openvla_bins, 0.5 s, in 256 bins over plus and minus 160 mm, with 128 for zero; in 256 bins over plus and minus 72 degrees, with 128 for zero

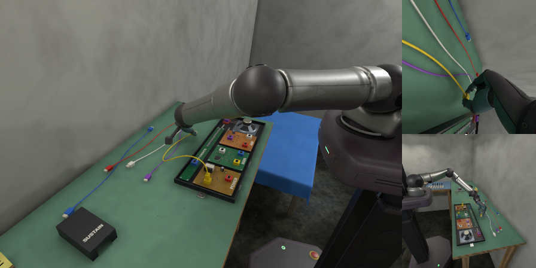R -39 -7 990, 46 44 77, -66 -42 63, 4, tips 15 32 124, 16 58 126, 7 44 67, -10 40 60, -21 39 54. Base. Camera 557, 4 -85 -53

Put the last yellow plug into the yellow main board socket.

128 125 126 128 128 128 0 128 128 128 128 129 128 128 129 126 128 130 126 127 130 126 128 128 128
